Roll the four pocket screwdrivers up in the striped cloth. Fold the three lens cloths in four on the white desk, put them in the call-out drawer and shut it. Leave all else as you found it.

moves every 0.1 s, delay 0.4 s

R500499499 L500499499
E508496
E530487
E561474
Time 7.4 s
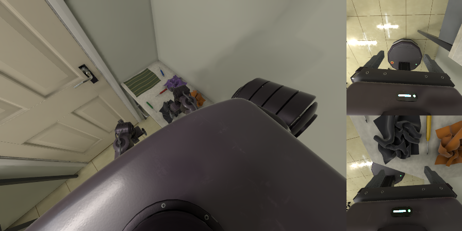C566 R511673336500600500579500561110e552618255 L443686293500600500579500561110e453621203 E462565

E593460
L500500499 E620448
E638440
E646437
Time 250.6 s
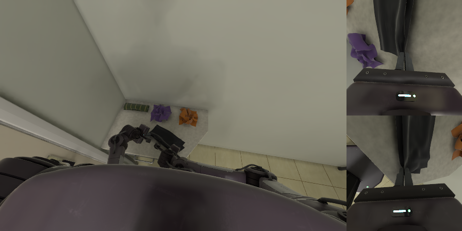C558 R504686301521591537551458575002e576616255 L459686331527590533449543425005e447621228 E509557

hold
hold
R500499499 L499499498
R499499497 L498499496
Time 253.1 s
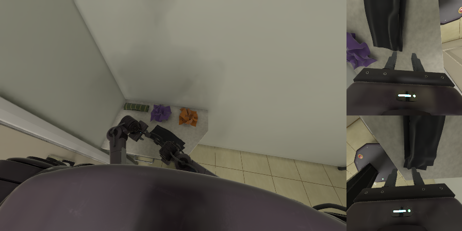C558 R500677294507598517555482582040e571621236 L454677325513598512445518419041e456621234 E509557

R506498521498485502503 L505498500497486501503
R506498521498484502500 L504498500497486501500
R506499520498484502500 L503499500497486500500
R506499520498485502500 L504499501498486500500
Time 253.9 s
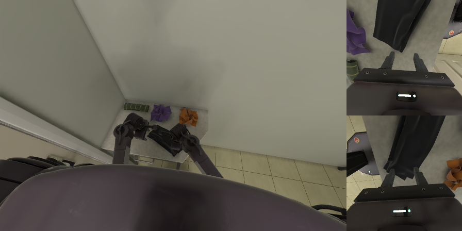C558 R504676313495599509513492599052e555623231 L457676326507599508482509402053e452622234 E509557

R501499503500497500500e498499510
Re500499510 L500499498500500500500
hold
R501500499e500498510
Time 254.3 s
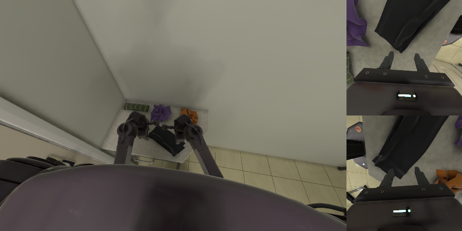C558 R507676322490599503491496599057e547622237 L459676327505600505504504400058e451622236 E509557

Re500497514
Re500497514
Re501497514
Re502496515
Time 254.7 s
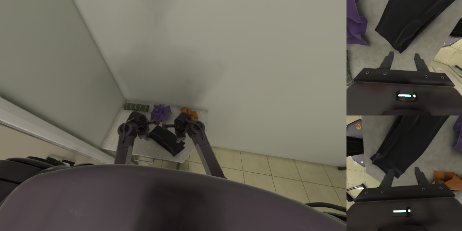C558 R507676323490599502488496599057e546621240 L459676326505600505506504400058e451622235 E509557

Re504496516
Re505496517
R501499502499498500503e506494520 L501499499500498500503
R503499510498492501500e503491525 L503499500499493501500
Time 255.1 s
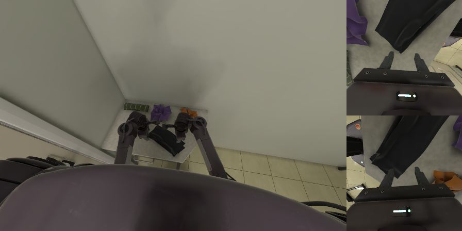C558 R507676322490599502488496599057e547620246 L459676326505600505506504400058e451622235 E509557

R506499517498487502506 L504499500497488501506
R506498520497484503500 L504499500497486500500
R504498518497484502500e499486528 L506499499498486500500
R497499511499484501500e497490518 L510500494500486499500
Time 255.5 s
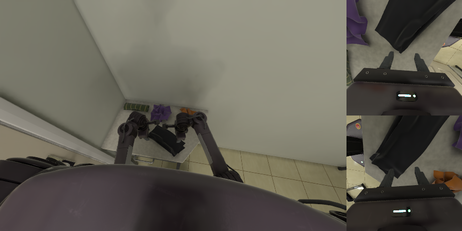C558 R507676323490599502487497599057e549619253 L459676326505600505507504400058e451622235 E509557

R491501505500483500500e496493511 L513501490501486497500
R488501503501483500500e496493511 L514502488502486497500
R488501503501483500500e498491514 L515502489502486497500
R488502504500483500500e498489516 L514502490501486497500
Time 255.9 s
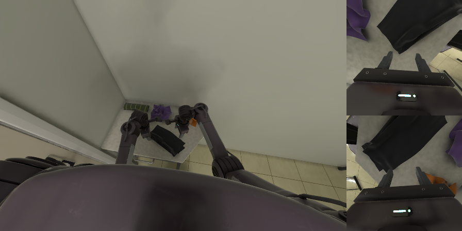C558 R509676331487599495465500594063e549613265 L461676326503600501526500404064e450622236 E509557

R488502505500484500500e497487517 L515502491501486497500
R488502504500484500500 L515502490502486497500
R489502502501485500500 L515503490503486497500
R490504496 L516505490504488496500
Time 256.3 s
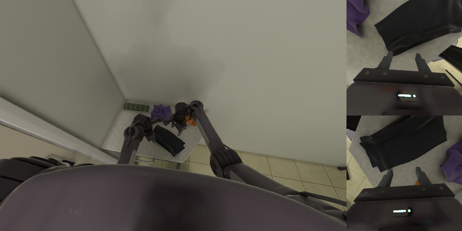C558 R504677334489599492442500581063e548610270 L467677323507600505547501412064e449622231 E509557

R492506490500498500500 L516506491504489495500
R492506487e500501498 L518506491505489495500
R493505489e502500500 L516506492505490496500
L508503495
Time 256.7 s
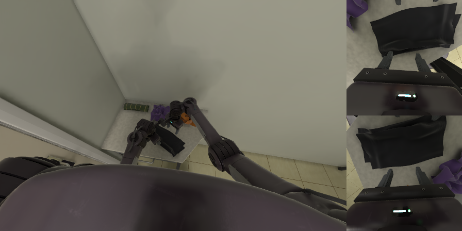C558 R499678336491599489424500565063e546605276 L474678318510599509565500424064e446620225 E509557

L502500498500499499500
hold
L501500499500500500500
hold
